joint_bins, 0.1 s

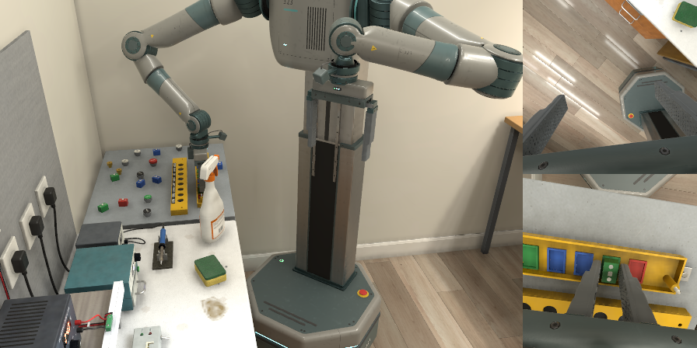R joints 51 57 -123 119 27 -53 -40, 270 -334 29, 0 0 -100, 75 66 0, 27. L joints 74 57 -66 123 88 -103 63, 501 305 443, 0 0 -100, 0 -100 0, 128. Torso joints 931. Base. Camera 1478 745 948, -73 -49 -48, -55 83 -1

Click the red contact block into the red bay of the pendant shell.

128 128 128 129 128 128 128 67 128 128 128 128 128 128 128 255 128 128 128 128
